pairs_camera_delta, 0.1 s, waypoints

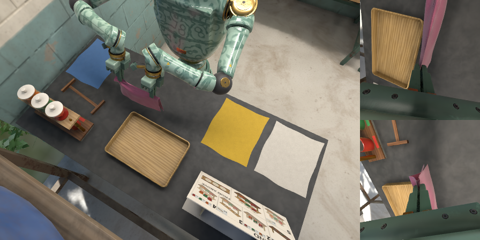R -282 -199 992, -12 61 79, 48 -66 58, 2. L -126 -116 952, -12 61 78, 48 -65 59, 2. Base. Camera 1035, -2 -39 -92

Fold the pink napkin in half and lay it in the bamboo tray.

R: position x=+11 y=+52 z=-23 rotation rx=-2.6 ry=-1.2 rz=+0.6 grip=-2 | L: position x=+12 y=+52 z=-22 rotation rx=-2.6 ry=-1.2 rz=+0.5 grip=-2 | base forward=+0 left=+0 turn_left=+0.0
